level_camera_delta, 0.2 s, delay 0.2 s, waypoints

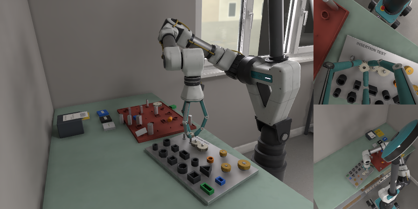R 120 403 748, 0 100 0, 42 0 -91, 21, tips 0 -18 199, 10 6 199, -17 10 199. Base. Camera 1301, -2 34 94, 100 5 0

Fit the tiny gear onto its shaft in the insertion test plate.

R501510501500504500485t500505499i496499499m509494497 B500499500
